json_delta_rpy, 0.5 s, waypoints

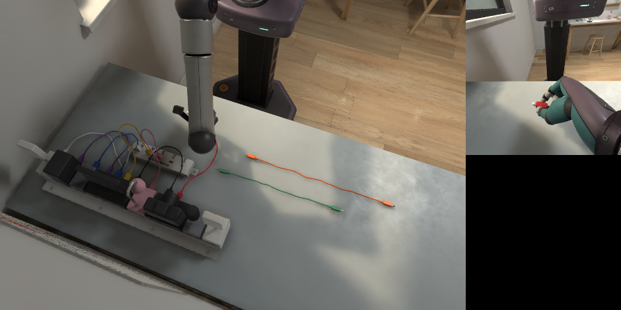R 465 -52 841, -15 -63 -76, -98 22 1, 0, tips 15 38 123, 16 59 125, 7 45 63, -10 42 56, -22 42 51. Base. Camera 969 316 1797, -39 -17 -90, -37 93 -1

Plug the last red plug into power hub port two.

{"arm": {"position": {"x": -51.3, "y": 15.4, "z": -11.7}, "rotation": {"roll": 1.7, "pitch": 7.2, "yaw": -39.2}, "thumb": {"thumb_x": 2.4, "thumb_y": 17.8, "thumb_z": -7.1}, "index": {"index_x": 3.8, "index_y": -18.6, "index_z": -7.4}, "middle": {"middle_x": 0.0, "middle_y": 0.0, "middle_z": -0.1}, "ring": {"ring_x": 0.4, "ring_y": -1.2, "ring_z": 1.3}, "little": {"little_x": 0.4, "little_y": 0.0, "little_z": -0.1}}, "base": {"forward": -0.1, "left": 0.4, "turn_left": 0.0}}
